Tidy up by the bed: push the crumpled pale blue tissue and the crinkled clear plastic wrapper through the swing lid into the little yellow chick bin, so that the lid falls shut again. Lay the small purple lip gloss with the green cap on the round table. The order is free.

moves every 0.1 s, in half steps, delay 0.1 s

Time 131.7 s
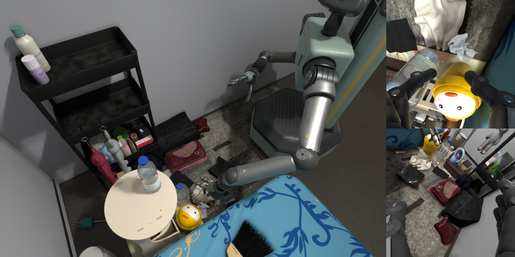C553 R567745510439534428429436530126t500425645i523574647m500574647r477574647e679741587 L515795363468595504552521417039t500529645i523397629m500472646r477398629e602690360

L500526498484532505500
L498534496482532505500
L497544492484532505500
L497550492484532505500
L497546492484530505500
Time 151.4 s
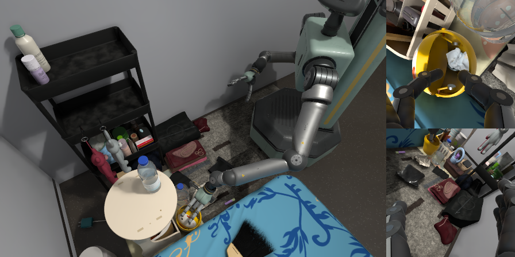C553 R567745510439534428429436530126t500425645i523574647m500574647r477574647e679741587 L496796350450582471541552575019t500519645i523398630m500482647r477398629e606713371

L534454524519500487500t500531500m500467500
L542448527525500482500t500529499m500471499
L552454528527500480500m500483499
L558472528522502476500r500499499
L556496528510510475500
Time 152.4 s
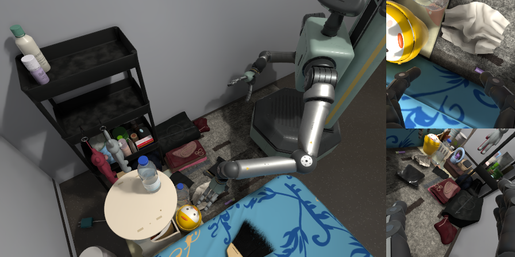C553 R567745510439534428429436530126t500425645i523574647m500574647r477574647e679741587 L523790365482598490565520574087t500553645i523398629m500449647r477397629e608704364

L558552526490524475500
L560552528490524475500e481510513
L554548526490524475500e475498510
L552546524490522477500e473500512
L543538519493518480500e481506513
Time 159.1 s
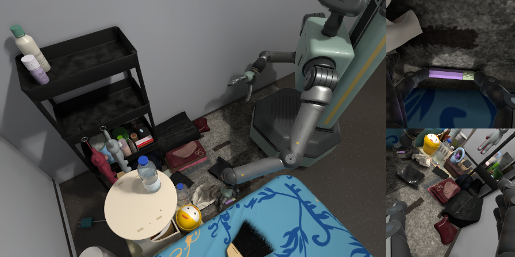C553 R567745510439534428429436530126t500425645i523574647m500574647r477574647e679741587 L547831371509597478589502546063t500543645i523422645m500462646r477423645e606724380

Le525528520
Le526528524
Le526528526
Le524526526
Le524526528
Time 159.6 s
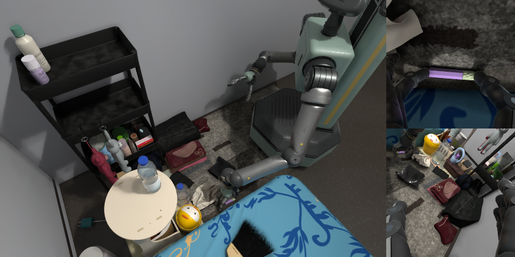C553 R567745510439534428429436530126t500425645i523574647m500574647r477574647e679741587 L547830371509597478589502546063t500543645i523422645m500462646r477423645e613732387

Le524526530
Le522524531
Le520522533
Le520520531
Le518520531
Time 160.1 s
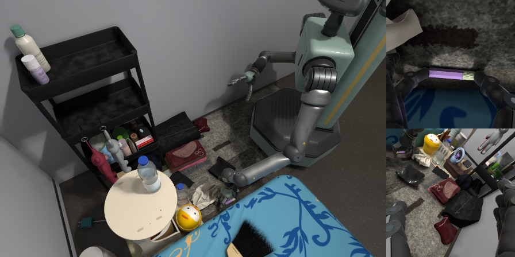C553 R567745510439534428429436530126t500425645i523574647m500574647r477574647e679741587 L547830371509597478589502546063t500543645i523422645m500462646r477423645e618738395

L500502502e518518531
Le516516529
Le514514527
Lm500516498e512512527
Le510512525
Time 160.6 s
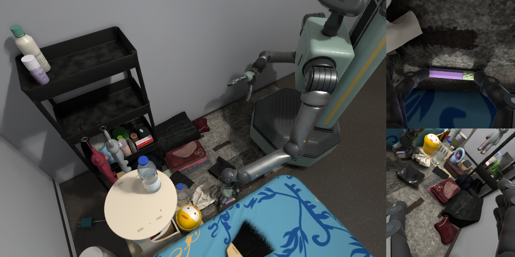C553 R567745510439534428429436530126t500425645i523574647m500574647r477574647e679741587 L547830371509597478589502546063t500543645i523422645m500462646r477423645e622743404

Le508510524
L498500500500502500500e506510524
L498494502e505506520
L498484504
L498470504500498502500
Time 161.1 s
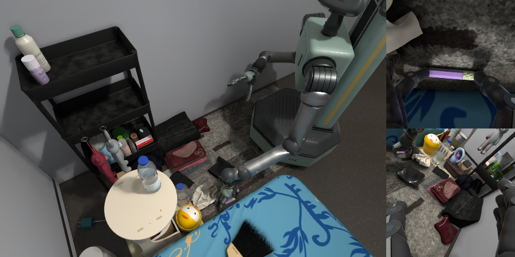C553 R567745510439534428429436530126t500425645i523574647m500574647r477574647e679741587 L547830371509597478589502546063t500543645i523422645m500462647r477423645e623746410

L496460506500494504500
L494440506501490508500
L490416507503486512500
L490402507505484514500
L488394503503484514500
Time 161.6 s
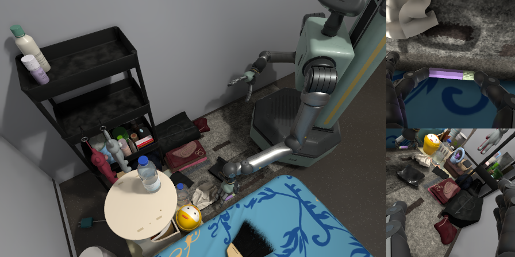C553 R567745510439534428429436530126t500425645i523574647m500574647r477574647e679741587 L546815372504598480585507552063t500543645i523422645m500462647r477423645e627748415

L486398497503480516500
L483406491505476518500
L481412485507474520500
L481418479508472522500
L478418475506472524500
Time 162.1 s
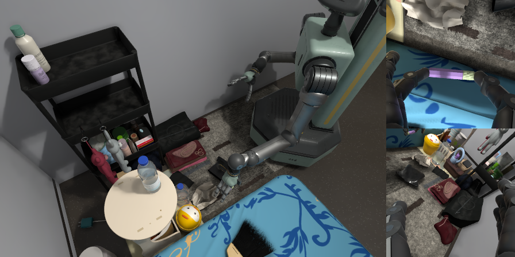C553 R567745510439534428429436530126t500425645i523574647m500574647r477574647e679741587 L542788371492598485571517568063t500543645i523422645m500462647r477423645e623749425

L478420473506472524500
L478420471508472522500
L476422472508472522500
L474422472506472524500
L472424470506472524500
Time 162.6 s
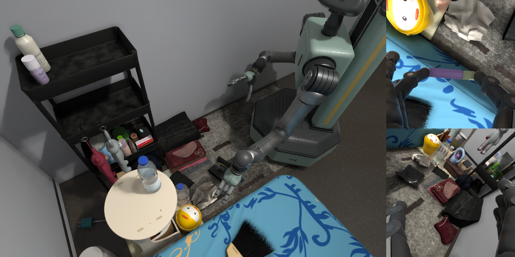C553 R567745510439534428429436530126t500425645i523574647m500574647r477574647e679741587 L535766364474596487546524586063t500543645i523422645m500462647r477423645e610747429

L470426466506470524500
L465428464506472522500
L461428463506472522500
L459428461506472524500
L455428459506472524500
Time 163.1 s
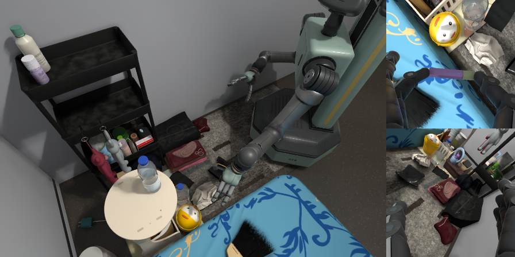C553 R567745510439534428429436530126t500425645i523574647m500574647r477574647e679741587 L526745354458589483515525596063t500543645i523422645m500462647r477423645e598742424

L453432457506472524500
L451434455506472524500
L453434457506472524500
L451438459506472524500
L447444460506472526500
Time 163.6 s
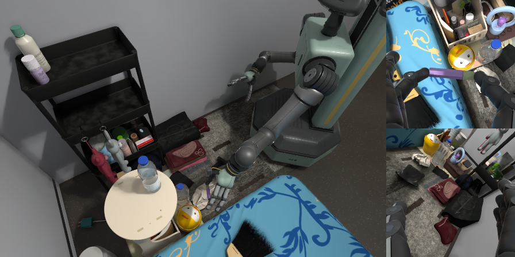C553 R567745510439534428429436530126t500425645i523574647m500574647r477574647e679741587 L513726342444579475484519597063t500543645i523422645m500462647r477423645e587734416

L439450458506474524500
L433456455505478520500
L423464453503482516500
L415472454501486512500
L406480452501488512500
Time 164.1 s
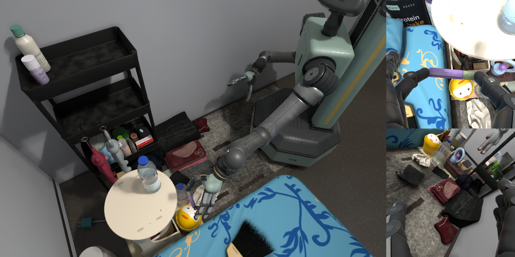C553 R567745510439534428429436530126t500425645i523574647m500574647r477574647e679741587 L495712329437570466460508591063t500543645i523422645m500462647r477423645e577724408

L404488453501488512500e460434469
L411496462501488510500
L424502469501490508500
L439512482500496506500
L453522491
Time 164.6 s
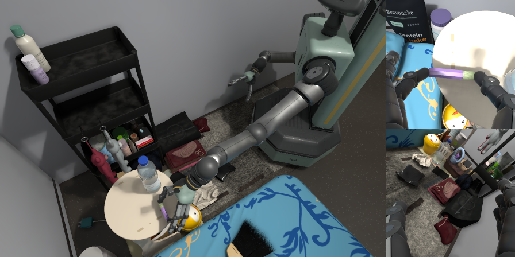C553 R567745510439534428429436530126t500425645i523574647m500574647r477574647e679741587 L471710317436565460449502586063t500543645i523422645m500462647r477423645e566706401

L462530499498500502500
L468532502
L478524504
L492510503
hold
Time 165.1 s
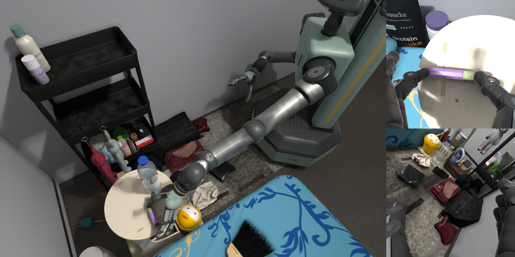C553 R567745510439534428429436530126t500425645i523574647m500574647r477574647e679741587 L460717316435564460448502586063t500543645i523422645m500462647r477423645e563700399

hold
hold
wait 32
L498500500
L494502500
L492504501
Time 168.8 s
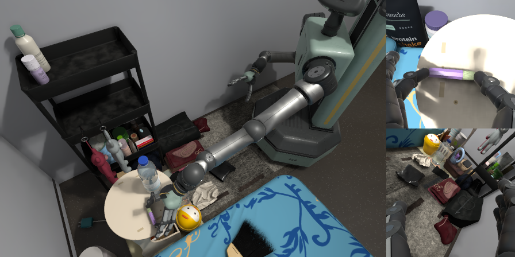C553 R567745510439534428429436530126t500425645i523574647m500574647r477574647e679741587 L460717316435564460449502586063t500543645i523422645m500462647r477423645e563700399

L490504501
L492504499
L496506498
L498508500
L500508502
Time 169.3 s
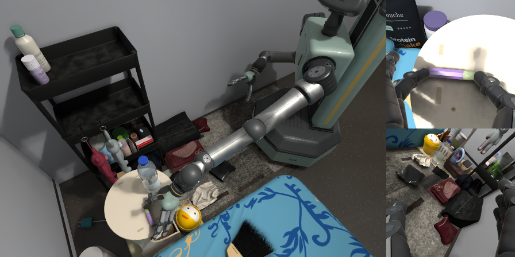C553 R567745510439534428429436530126t500425645i523574647m500574647r477574647e679741587 L458719315435564460449502586063t500543645i523422645m500462647r477423645e562697398

L502498502
L500498502
hold
hold
hold
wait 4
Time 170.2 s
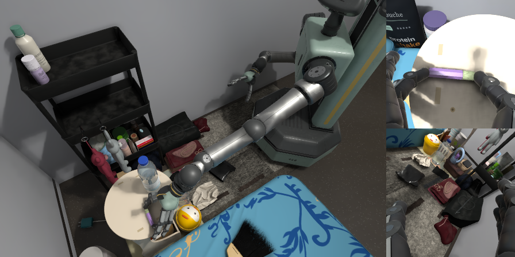C553 R567745510439534428429436530126t500425645i523574647m500574647r477574647e679741587 L457719316435564460449502586063t500543645i523422645m500462647r477423645e562697398

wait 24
Lt500490499m500515498
Lt500496500m500507500
Lt500501500m500500501
Lm500499500
Lt500501500
Lt500501500m500500499
hold
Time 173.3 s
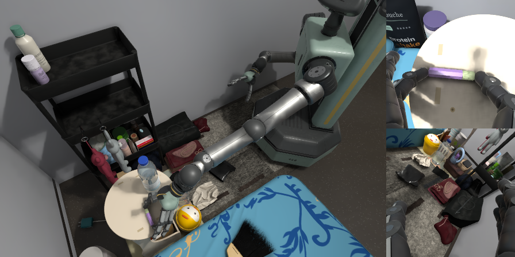C553 R567745510439534428429436530126t500425645i523574647m500574647r477574647e679741587 L457719316435564460449502586067t500545645i523422645m500460647r477423645e562697398

hold
hold
hold
hold
L504486502
L506470502
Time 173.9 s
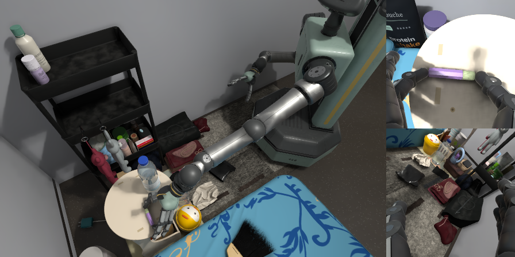C553 R567745510439534428429436530126t500425645i523574647m500574647r477574647e679741587 L457719316435564460449502586068t500545645i523422645m500460647r477423645e562697398

L514458497
L524454492t500504500i500489494m500497500r500489494
L537448487t500507500i500486492m500493500r500483491
L551440484t500507500i500486492m500492500
L565440489i500488492r500487492
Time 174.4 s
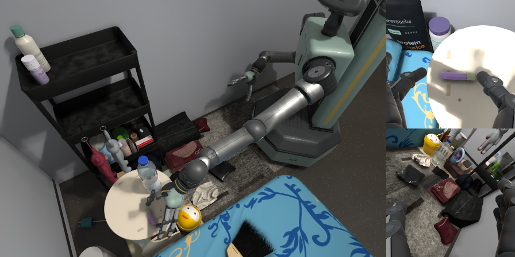C553 R567745510439534428429436530126t500425645i523574647m500574647r477574647e679741587 L464706314435564459449502586075t500549645i523412640m500456647r477410639e563697398

L576444501i500490493r500490492
L577452513i500492494m500499500
L575460517t500499500i500494495
L563470516t500498500i500496497r500496496
L547478513t500497500
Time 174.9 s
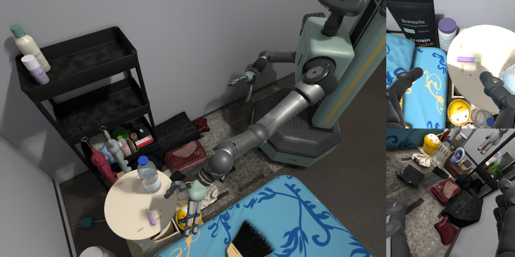C553 R567745510439534428429436530126t500425645i523574647m500574647r477574647e679741587 L484693315434563459449502586083t500553645i523399631m500452646r477401632e567706398

L529488510
hold
hold
hold
hold
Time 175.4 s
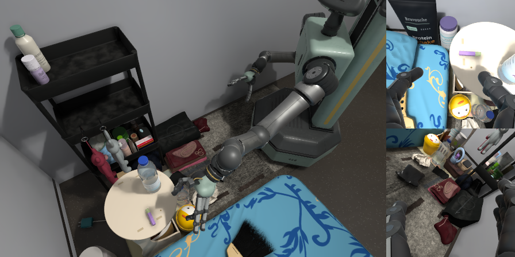C553 R567745510439534428429436530126t500425645i523574647m500574647r477574647e679741587 L489691317435564460449502586080t500550645i523397629m500452646r477401632e569709398

hold
hold
L502498500
hold
hold
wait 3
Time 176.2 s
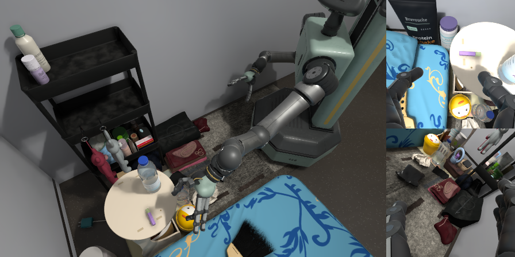C553 R567745510439534428429436530126t500425645i523574647m500574647r477574647e679741587 L489691317435564460449502586080t500550645i523397629m500452646r477401632e569709398

hold
hold
hold
hold
hold
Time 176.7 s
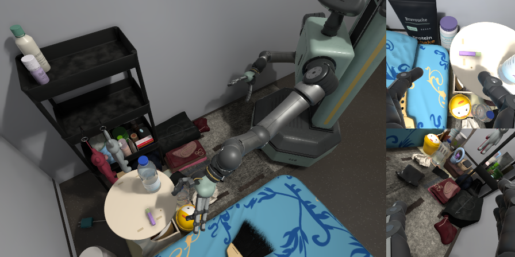C553 R567745510439534428429436530126t500425645i523574647m500574647r477574647e679741587 L489690317435564460449502586080t500550645i523397629m500452646r477401632e569709398

done
